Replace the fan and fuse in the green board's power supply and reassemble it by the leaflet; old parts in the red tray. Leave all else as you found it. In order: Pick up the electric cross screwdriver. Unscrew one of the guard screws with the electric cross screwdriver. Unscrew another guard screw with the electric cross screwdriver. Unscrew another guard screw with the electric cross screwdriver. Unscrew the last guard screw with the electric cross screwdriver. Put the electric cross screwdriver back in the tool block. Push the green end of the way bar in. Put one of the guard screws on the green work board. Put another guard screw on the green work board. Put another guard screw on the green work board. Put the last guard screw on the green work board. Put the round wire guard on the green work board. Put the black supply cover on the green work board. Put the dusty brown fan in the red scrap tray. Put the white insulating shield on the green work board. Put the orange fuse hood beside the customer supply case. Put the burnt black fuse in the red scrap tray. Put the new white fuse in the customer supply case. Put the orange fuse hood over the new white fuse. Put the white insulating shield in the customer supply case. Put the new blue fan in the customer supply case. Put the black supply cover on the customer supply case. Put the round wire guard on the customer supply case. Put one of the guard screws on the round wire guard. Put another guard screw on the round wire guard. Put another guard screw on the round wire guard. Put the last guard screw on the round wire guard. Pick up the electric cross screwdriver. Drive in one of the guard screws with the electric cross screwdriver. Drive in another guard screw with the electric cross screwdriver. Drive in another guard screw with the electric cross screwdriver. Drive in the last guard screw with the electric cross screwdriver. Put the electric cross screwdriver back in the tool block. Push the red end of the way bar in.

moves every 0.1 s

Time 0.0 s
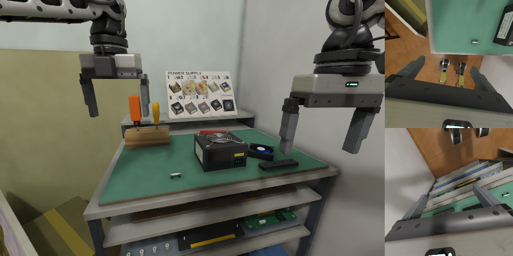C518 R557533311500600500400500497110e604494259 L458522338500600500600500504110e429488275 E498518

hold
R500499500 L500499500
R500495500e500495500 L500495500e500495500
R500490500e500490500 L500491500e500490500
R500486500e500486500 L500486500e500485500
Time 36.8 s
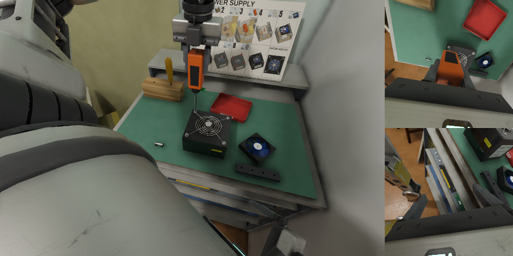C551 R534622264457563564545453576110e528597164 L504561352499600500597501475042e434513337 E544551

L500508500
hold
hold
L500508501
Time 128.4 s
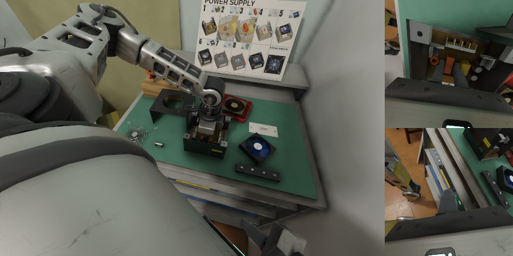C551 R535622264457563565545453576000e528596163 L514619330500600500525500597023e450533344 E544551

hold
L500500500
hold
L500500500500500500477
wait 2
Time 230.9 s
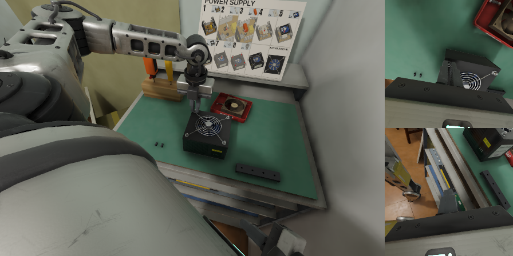C551 R535622264457563565545453576000e528596163 L503601351500600500597500474007e434531339 E544551

hold
hold
L500501500500500500514
hold
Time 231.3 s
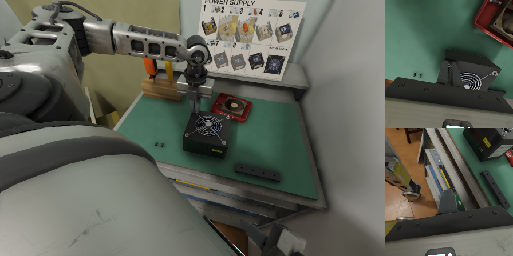C551 R535622264457563565545453576000e528597163 L503602351500600501597500474009e434532339 E544551

hold
L500500500
L500498500
L500493500
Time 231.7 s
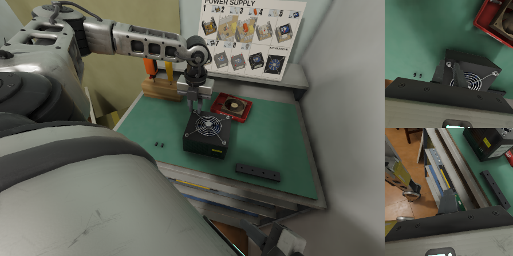C551 R535622264457563565545453576000e528597163 L503602351500600501597500474021e434532339 E544551

L500491500
L500494500
hold
hold
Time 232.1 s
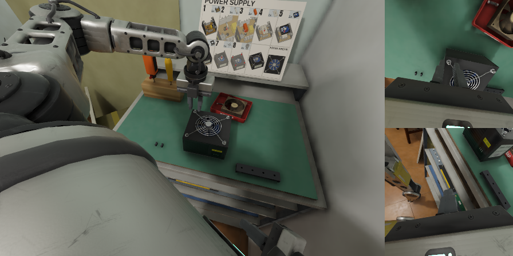C551 R535622264457563565545453576000e528596163 L503599351500600501597500474021e433531339 E544551

L495490506500495500540
L489481512500490500540
L484478517500486500540
L482480521500483500540
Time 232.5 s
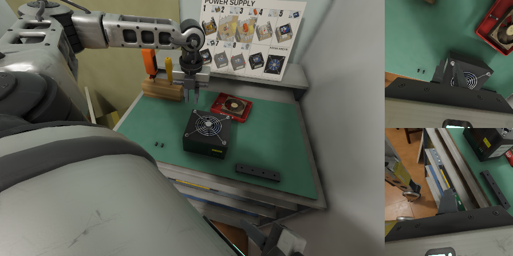C551 R535622264457563565545453576000e528596163 L499592356500600501599500487021e430530337 E544551

L481482523500481500540
L480484522500481500540
L480485522500481500521
L480485523500482500500
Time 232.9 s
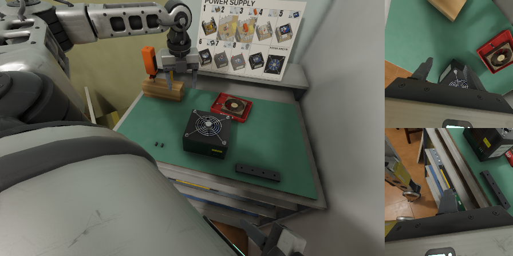C551 R535622264457563565545453576000e528596163 L490585366500600500599500517075e425529335 E544551

L480485523500482500500
L480486522500481500500
L480487522500481500500
L480487523500482500500
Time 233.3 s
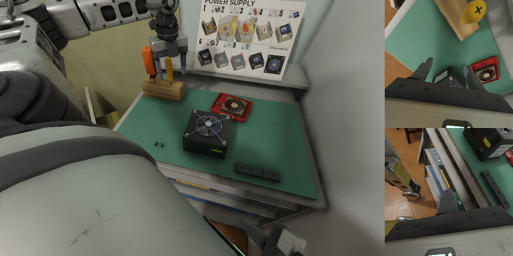C551 R535622264457563565545453576000e528596163 L482578376501600500590499544075e423528333 E544551

L480488523500482500500
L481488522500482501500
L481487522500482501500
L481487523501482500500e504495502
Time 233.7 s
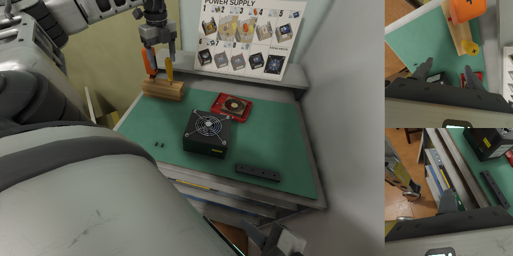C551 R535622264457563565545453576000e528596163 L474574384500600500576500564075e424527334 E544551

L480488523501481500500e504494502
L480488522500481500500e506495503
L480488522500482500500e508495504
L480488522500482501500
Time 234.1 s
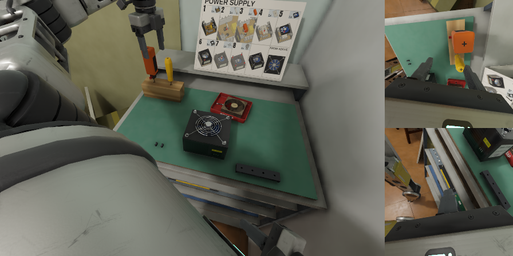C551 R535622264457563565546453576000e528596163 L464567396501600500552500585075e426525335 E544551

L481489522500482501500
L483491520501484500500
L486494516501487500500
L490497512501490500500
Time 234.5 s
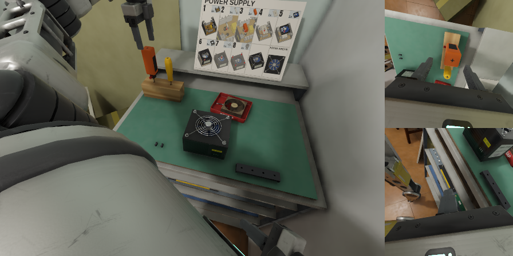C551 R535622264457563565545453576000e528596163 L456563404500600500529500596075e432523338 E544551

L495499507
L498500502500499501500
hold
L501500500500500500500
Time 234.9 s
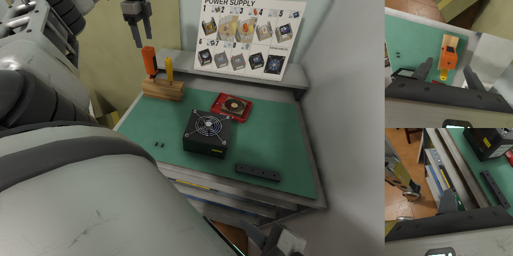C551 R535622264457563565545453576000e528596163 L455563406500600500525500597075e433522339 E544551

hold
hold
L502508499
L504516499500501500500
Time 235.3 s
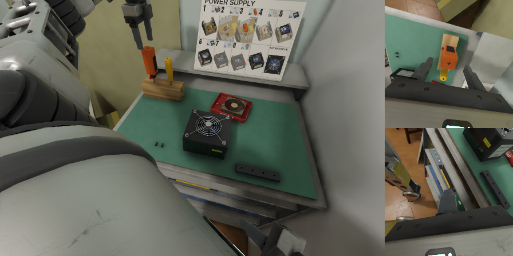C551 R535622264457563565545453576000e528596163 L456566406500600500525500597075e433523338 E544551

L503522500
L501526500
L499527500
L499526500
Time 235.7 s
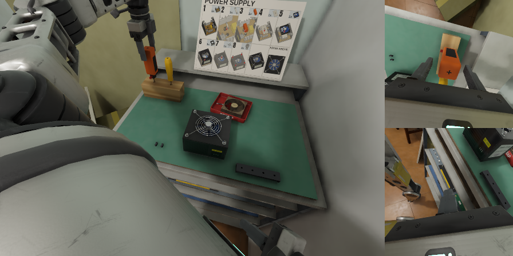C551 R535622264457563565545453576000e528596163 L456577406500600500526500597075e432526338 E544551

L500522500
L501516500
L500508500
L500503500
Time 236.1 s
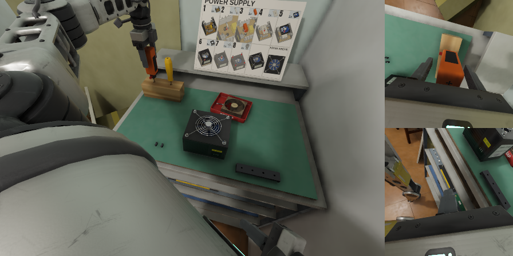C551 R535622264457563565545453576000e528596163 L456583406500600500526500597075e431528338 E544551

hold
hold
L500500500500500500460
L500500500500500500460
L500500500500500500460
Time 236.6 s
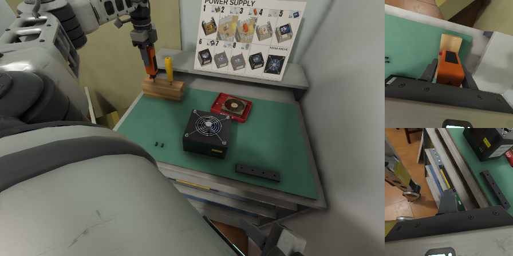C551 R535622264457563565545453576000e528596163 L456583406500600500526500597042e431528338 E544551

L500500500500500500460
L500498500500500500490
L500489500500500500490
L500478500500500500490
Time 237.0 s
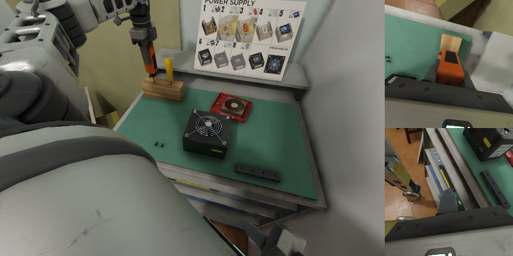C551 R535622264457563565545453576000e528596163 L456580406500600500526500597042e431528338 E544551

L500471500
L500469500
L500470500
L501472498500501500500
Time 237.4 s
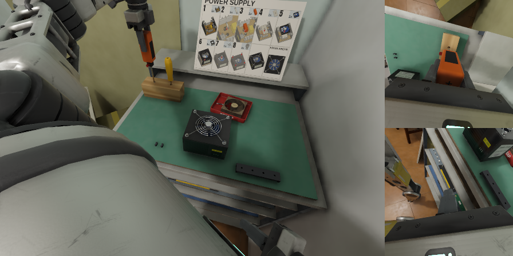C551 R535622264457563565545453576000e528596163 L456567406500600500526500597042e433524338 E544551

L505476490500505500500
L510480481500511500500
L513485473500515500500
L516490468500517500500
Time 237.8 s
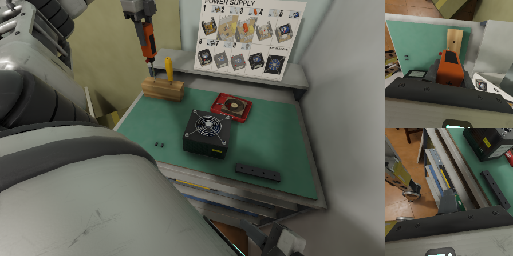C551 R535622264457563565545453576000e528596163 L461559396500600501543500590042e428523336 E544551

L517493466499518500500
L517494466499518499500
L517495466499519499500
L517495466499519500500
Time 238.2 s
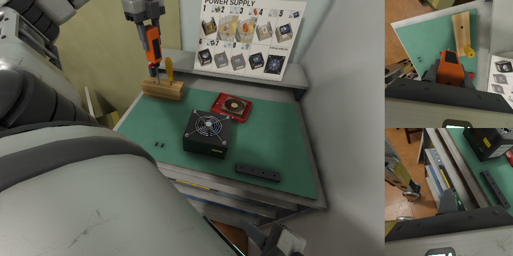C551 R535622264457563565545453576000e528596163 L468557382500600500566500575042e421525332 E544551

L517496466499518500500
L517497466499518499500
L517498466499519499500
L517498466499519500500
